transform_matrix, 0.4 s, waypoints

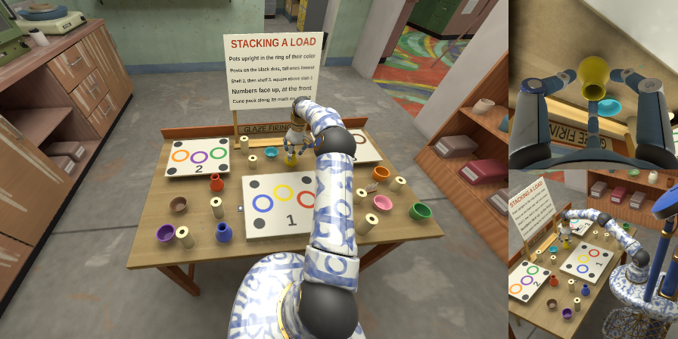R 678 -106 80, 2 0 -100, 0 100 0, 58, tips 0 -37 147, 32 18 147, -32 18 147. Base. Head -6 49. Camera 18 143 738, 66 -7 -75, -10 -99 0
matrix: -1.000 0.000 0.017 0.678 0.000 1.000 -0.001 -0.106 -0.017 -0.001 -1.000 0.080; gripper: 0.058; thumb: 0.000 -0.037 0.147; index: 0.032 0.018 0.147; middle: -0.032 0.018 0.147
base: 0.000 0.000 0.000
head: -0.100 0.849

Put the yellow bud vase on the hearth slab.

matrix: -1.000 0.000 0.019 0.679 0.000 1.000 -0.002 -0.106 -0.019 -0.002 -1.000 0.077; gripper: 0.055; thumb: 0.000 -0.034 0.147; index: 0.029 0.017 0.147; middle: -0.030 0.017 0.147
head: -0.093 0.849
